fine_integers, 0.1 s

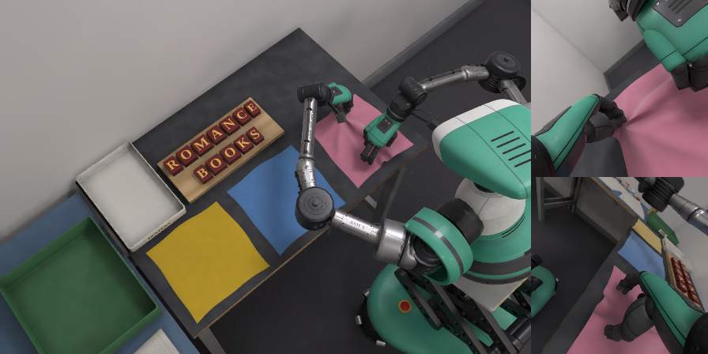R 427 38 31, -1 1 -100, 1 100 0, 68, tips 15 5 124, 24 88 126, 6 89 126, -10 41 65, -22 39 60. L 599 40 39, 0 0 -100, 2 100 0, 0, tips 15 -61 119, 25 -63 125, 6 -64 124, -10 -43 56, -22 -42 51. Base. Camera -4 769 1520, 36 -26 -90, -64 -76 -4
42673,3811,3097,-195,-31316,-79,6810,1494,530,12431,2402,8827,12572,584,8853,12563,-974,4073,6534,-2172,3901,5959,59894,3994,3920,-255,-31402,10,0,1471,-6111,11908,2457,-6323,12489,617,-6398,12402,-977,-4344,5562,-2196,-4174,5063,0,0,0

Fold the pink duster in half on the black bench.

42697,3670,2737,-199,-31310,-69,6831,1465,559,12434,2397,8835,12569,591,8838,12575,-974,4074,6470,-2153,3912,5957,59879,3973,3898,-253,-31403,4,0,1926,-8076,10625,2205,-5005,12047,589,-5238,11890,-986,-4368,5548,-2149,-4140,5090,0,10,5
